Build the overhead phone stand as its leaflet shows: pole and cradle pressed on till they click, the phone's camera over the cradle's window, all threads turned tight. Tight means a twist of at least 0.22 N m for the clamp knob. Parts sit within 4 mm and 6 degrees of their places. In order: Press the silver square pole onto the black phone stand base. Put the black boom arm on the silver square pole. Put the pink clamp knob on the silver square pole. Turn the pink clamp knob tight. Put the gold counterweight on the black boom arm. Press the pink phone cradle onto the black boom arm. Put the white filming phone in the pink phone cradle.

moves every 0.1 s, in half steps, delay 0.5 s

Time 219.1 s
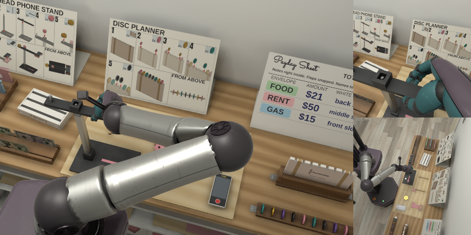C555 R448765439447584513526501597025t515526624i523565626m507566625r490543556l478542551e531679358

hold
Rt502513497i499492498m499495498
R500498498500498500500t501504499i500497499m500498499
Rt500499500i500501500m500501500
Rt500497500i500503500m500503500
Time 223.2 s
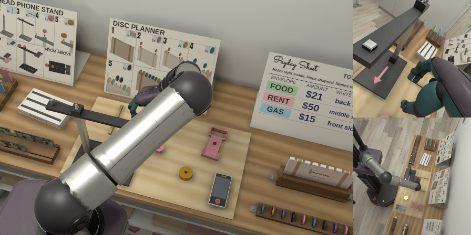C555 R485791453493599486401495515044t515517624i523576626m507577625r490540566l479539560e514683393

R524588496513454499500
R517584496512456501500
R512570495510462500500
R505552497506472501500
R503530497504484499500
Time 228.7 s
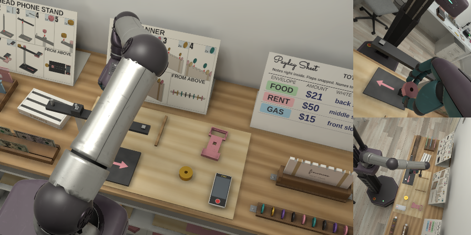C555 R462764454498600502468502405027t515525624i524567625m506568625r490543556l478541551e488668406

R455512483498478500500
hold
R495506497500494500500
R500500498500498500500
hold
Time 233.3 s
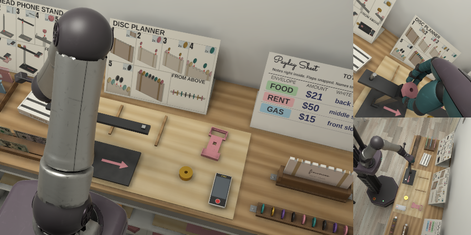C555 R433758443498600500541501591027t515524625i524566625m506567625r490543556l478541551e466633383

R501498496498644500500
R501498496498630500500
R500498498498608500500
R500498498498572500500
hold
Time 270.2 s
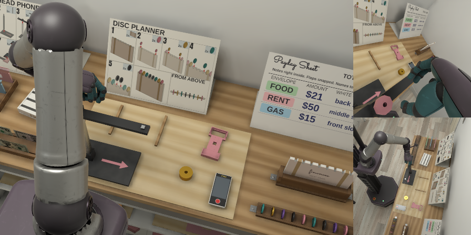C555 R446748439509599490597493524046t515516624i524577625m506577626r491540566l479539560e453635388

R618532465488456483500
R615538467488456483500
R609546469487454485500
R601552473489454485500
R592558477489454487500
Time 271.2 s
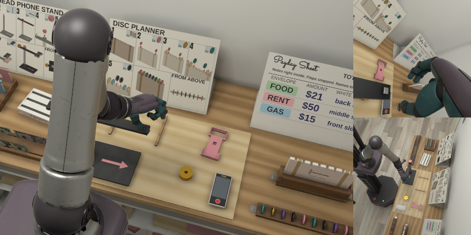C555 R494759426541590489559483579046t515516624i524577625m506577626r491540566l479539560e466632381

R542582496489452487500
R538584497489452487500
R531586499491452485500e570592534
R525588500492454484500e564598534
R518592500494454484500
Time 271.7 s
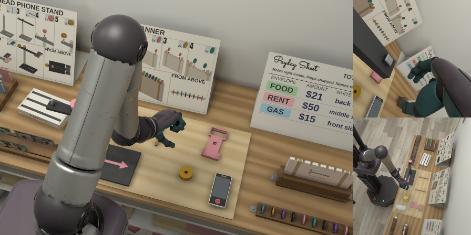C555 R509773424552585496530487595046t515516624i524577625m506577626r491540566l479539560e480642389

R516592502494454482500
R510594500496454483500
R508594500496454483500
R504596499498454481500
R502596499502454482500
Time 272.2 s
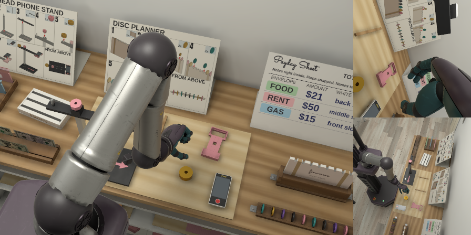C555 R517790425560579508496493600046t515516624i524577625m506577626r491540566l479539560e494660397

R500596498504454483500
R500590498506456483500
R499576496505464487500
R499556496504472491500
R499534496503484495500
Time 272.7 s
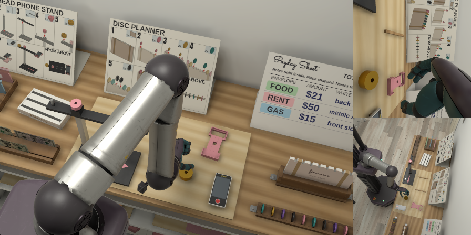C555 R519810427564572526464498593046t515516624i524577625m506577626r491540566l479539560e501682404

R499516498503492497500
hold
hold
hold
hold
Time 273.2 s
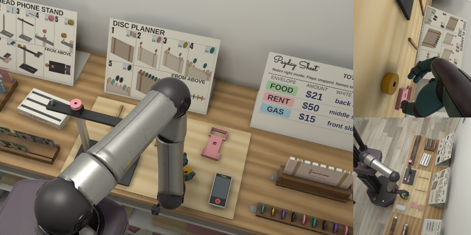C555 R519825427562564546440500580046t515516624i524577625m506577626r491540566l479539560e503704407

R500498498
hold
R500498500
R498498500
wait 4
Rt500497501i499504501m500495498
Rt500489502i497514502m499480487
Rt500479501i495521501m499472471
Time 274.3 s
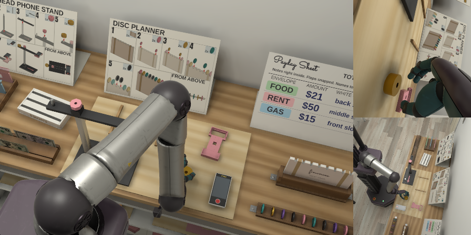C555 R519827427561563547439500579046t515516624i524577625m506577626r491540566l479539560e503707407

Rt501476498i493520498m500474458
Rt501483497i494514496m501487464
Rm501495482
Rt500496499m500498493
Rm500500497
Rt500508501i500497500
R500504498t500517501i500489500
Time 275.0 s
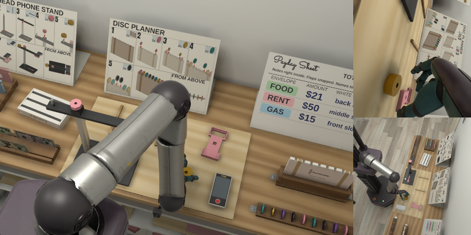C555 R519827427561563547439500579062t515497625i519599626m505548596r491540566l479539560e503707407

R499510498
R499518498t500511500
R499520498i500499499e508518494
R500522500t500505500i500498500
R500522498t500512500i500490500m500500498r499501499l500500498
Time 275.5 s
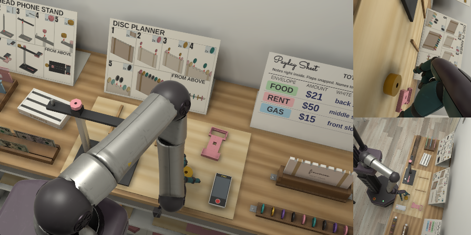C555 R519827427561563547439500579067t515489623i515600626m506544575r491540566l479539560e503707407

R499522498t500503500i500496500m500500499r499501500l500500499
R499522498t500497500i499500500l500500501
R499520498i500503500m500500501r500500501l500500501
R499520498i500502500
hold
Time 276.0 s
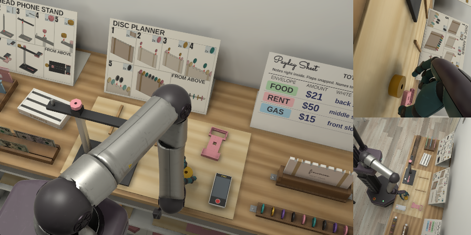C555 R519830427561563547439500579044t515507624i515589625m506544575r491540566l479539560e504710406

hold
hold
hold
hold
hold
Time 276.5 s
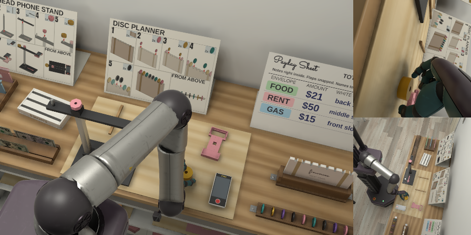C555 R519835427561563547439500579042t515507624i515586625m506544574r490540566l479539560e504715405

R499500498
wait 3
Rt500506500i500495500
hold
Ri500495500
Rt500504500i500495500
Rt500503500i500495500
Rt500503500i500495500
Rt500504500i500495500
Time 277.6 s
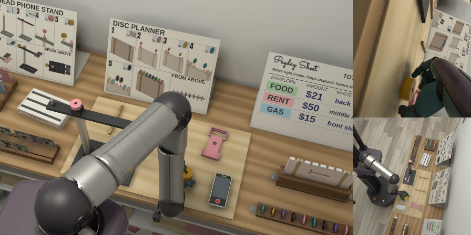C555 R518836427561563547439500579042t515508624i515585625m506544574r490540566l479539560e504716405

Rt500504500i499500500
Rt500504500i500501500
R500500498t500504500
Rt500502500i501495500
Rt500511498i501486498m500500498r500500498l500500498
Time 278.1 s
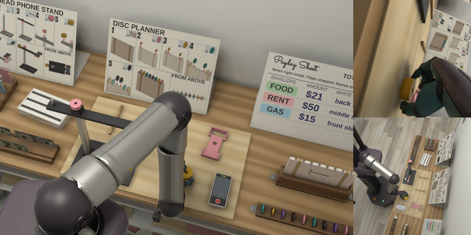C555 R518836427561563547439500579030t515515624i515578625m506544574r490540566l479539560e504716405

Rt501519496i502478496m500500497r500500497
Rt502522495i502477495m500500497l501500497
R499490498t502523494i502476494m500500497r500500497
R499474498t502523494i503476494m500500497r500500497l501501497
R500444500500496500500m500500497
R503410505502490500500m500500497r500500497l500500498
R504382509503484503500m500500497l500500498
R505366514503482505500m500500497r500501497l500500498
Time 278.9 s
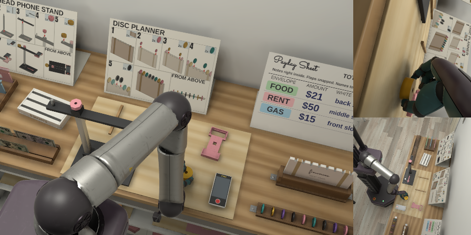C555 R518836427561563547439500579025t515520624i515575625m506544572r490540563l479539558e504716405

R503360519504480507500
R500360527506480510500m500500497r500501498l500501498
R495360530507478512500
R486362534507478514500
R475366535507478514500m500501499r500501499l500501499
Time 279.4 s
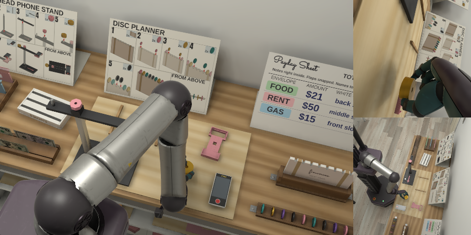C555 R519824428559563550435499576024t516521624i516575626m506544567r490540559l479540554e504704406

R460370536505476514500
R444376534505476514500
R429384530505476514500t500523494r499502499
R415394527503478511500
R404404524504478509500
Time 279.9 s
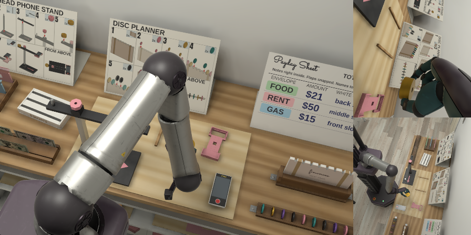C555 R518796434546565561425492566024t516521624i516575626m506544563r490541557l478541551e499678404

R392414519502478507500
R383424515501478504500
R378432511501478502500
R372440508502480500500
R369450505500480500500
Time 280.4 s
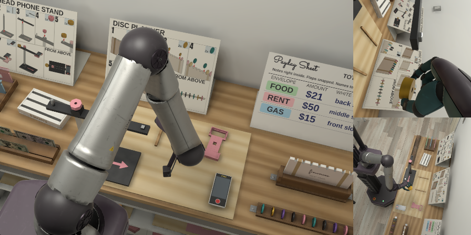C555 R506771441529567569417483553025t516521624i516575626m506545563r490543556l478542551e488656398

R366456502499482498500
R364462502499482496500
R362468499500482492500
R360474499500480490500
R361480497501480488500
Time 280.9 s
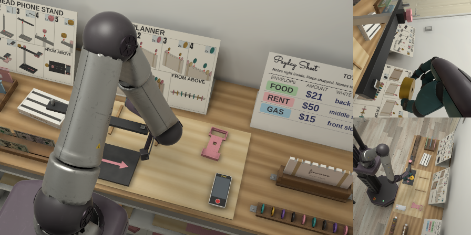C555 R482756445517566573410480539024t516521624i516575626m506545563r490543555l478542551e474641391

R361486497501480488500
R361494497501478486500
R362506499504476484500
R368520501504472483500
R389532499504472484500
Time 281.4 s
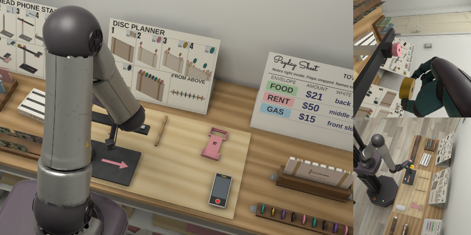C555 R454749446510566574405484527024t516521624i516575626m506545563r490543555l478542551e459632383

R422540499503474488500
R457536498502480492500
R482524498
hold
hold
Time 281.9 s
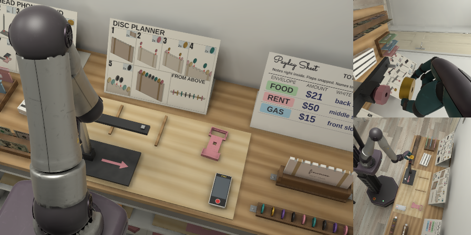C555 R425749447505564576401494512024t516521624i516575626m506545562r490543555l478542551e448630381

hold
hold
hold
hold
R503496497
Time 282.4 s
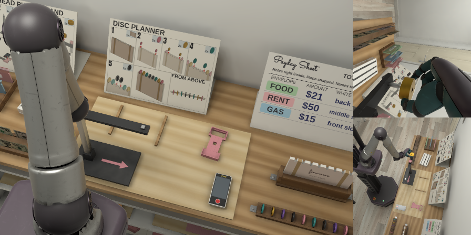C555 R414755447499563577400500499024t516521624i516575626m506545563r490543555l478542551e443635387

R505496495
hold
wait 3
R500504500
R500510502502500499500
R500514502
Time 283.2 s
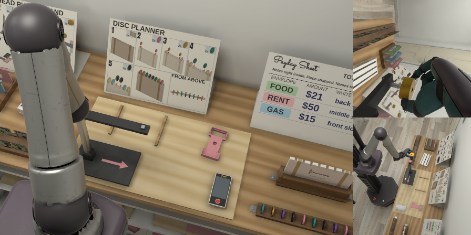C555 R414755447499563577400500499024t516521624i516575626m506545563r490543555l478542551e443635387

R502514499
R503512497t499522495
R503510497
hold
hold
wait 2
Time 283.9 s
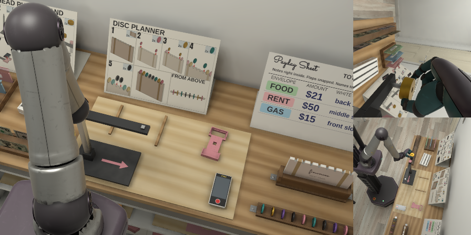C555 R414758448499563578400501499024t516521624i516575626m506545563r490543555l478542551e443637389

R501508496
R501520496500500502500
R503528497
R502528499499500504500
R503520497
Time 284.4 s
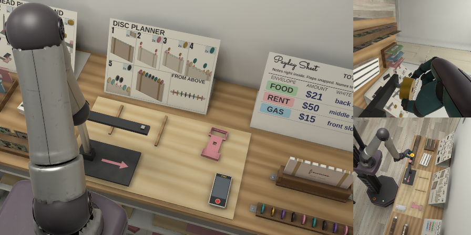C555 R414759448500563578400501499025t515521624i516575626m506545563r490543555l478542551e442638391

hold
hold
Rt501523494
hold
hold
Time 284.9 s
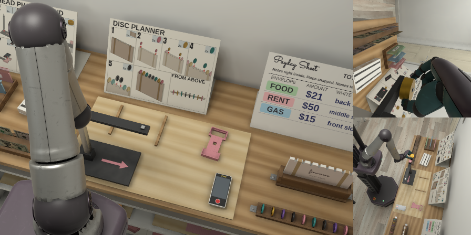C555 R414764448499563578400499499025t515521624i516575626m506545563r490543555l478542551e442641395

R500500498t501512498i501488498
Rt500499500i500499500
R500498498500498500500t500498500i500502500
Rt500496500i500504500
Rt500490500i500510500m500499503r500499502l500499501
R503496497500498500500t501489500i500508500m500499507r501496504l501497503
R503482497500500500500t501493500i500504500m500498507r500499505l500499504
R503462497500504500500t501498500m500499507r500499503l501499503
R508446500498514500500t500501500m500500505r500500506l501499506
R516438500494526499500
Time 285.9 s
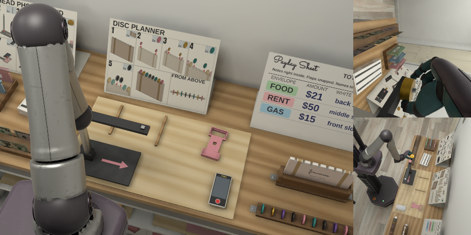C555 R414765448498563577400499498029t514518624i515578626m506545563r490543555l478542551e442643397

R540438506490536498500m500501502r500500505
R563446511488542497500r500500502
R591460516486546497500
R608474520486548499500
R624488522484550498500
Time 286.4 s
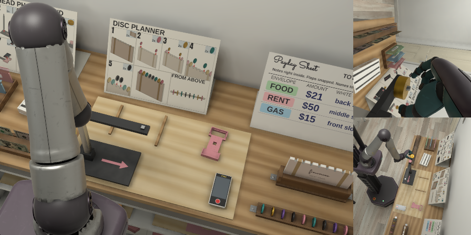C555 R415760448500564577400499500040t515509624i515585626m506543572r490541561l479539556e443639392

R633500522484550500500
R639510520484548500500
R642520518485546502500
R642528516484546504500
R641534514484546506500
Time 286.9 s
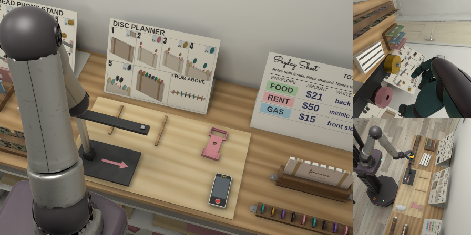C555 R429751450522570569404502528040t515509624i515585626m506544574r490540566l479539559e445629379

R639540514485548509500
R639546512485546511500e550534547
R638554509486546513500
R636558507488546516500
R632564506489546518500
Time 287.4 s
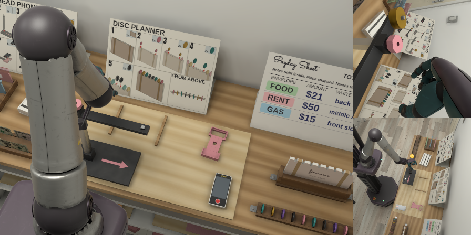C555 R457754454541577549419506558040t515509624i515585626m506544574r490540566l479539559e451630380

R631568505491546518500
R628574507493546521500
R626578506495544521500
R624582506496544524500
R620586505498544524500
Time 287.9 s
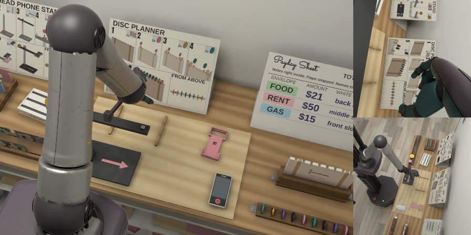C555 R485764457547585526442508581040t515509624i515585626m506544574r490540566l479539559e463637389

R616592504500544525500
R612596505502544525500
R606600503504544524500
R600604504506544524500
R588608503506544524500
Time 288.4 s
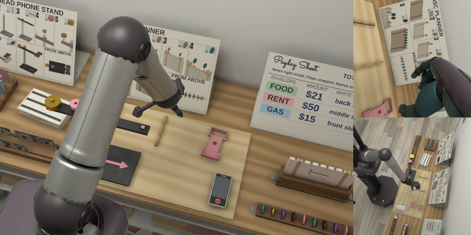C555 R511780458538592506469506595040t515509624i515585626m506544574r490540566l479539559e483650396

R580610503508542525500
R565612502508542525500
R551608500508540525500
R533592500507534520500
R519570498507526514500
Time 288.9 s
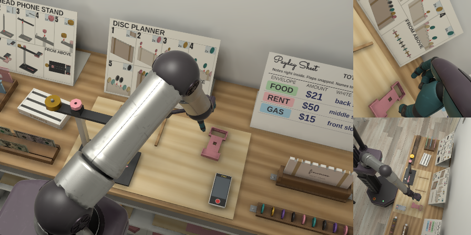C555 R533800459522598497499503600040t515509624i515585626m506544574r490540566l479539559e508671393

R506540499504516507500
hold
hold
R500500498
hold
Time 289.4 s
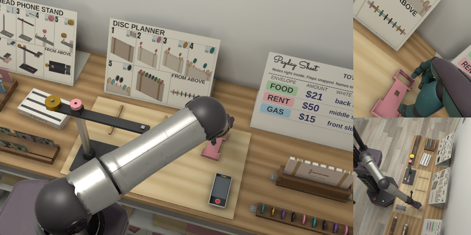C555 R546823460503600498527501596040t515509624i515585626m506544574r490540566l479539559e523698386

hold
R498498500t500499500i500502499m500500501
Rt500488500i500514497m499504513r500499505l500500501
Rt499472496i502528492m498524534r498509529l500500515
Rt500462487i505537486m498564538r495543547l497520540
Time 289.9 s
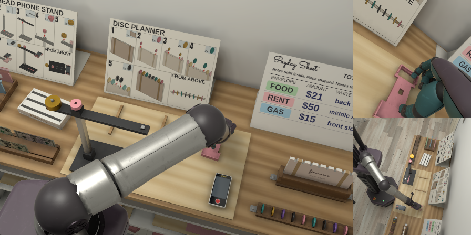C555 R547828460500600500534500594040t515509624i515585626m506544574r490540566l479539559e523703386

Rt499468483i505531484m499578520r495575537l492562539
Rt498481486m500558501r497574513l488583509
Rt500492492r502547494l492562488
Rm500511495r503522491l499527483
Rr502511493l502508492
R499504498t501500500i500499501m500503499r501505497l501505495
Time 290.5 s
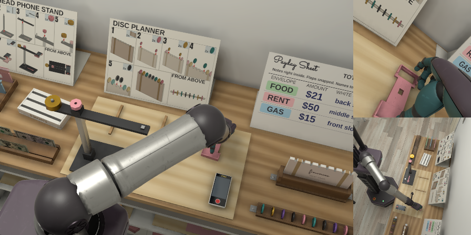C555 R547828460500600500534500594091t515483621i517612618m504568609r488549596l479539578e523703386

R499514498
R498528500
R498540500
R498546500
R500542498
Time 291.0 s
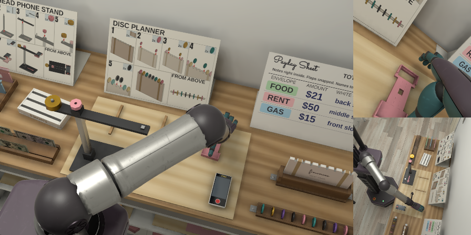C555 R547828460500600500534500594096t515464607i521630607m504629609r488628606l470621587e523703386

R500532498
hold
hold
hold
hold
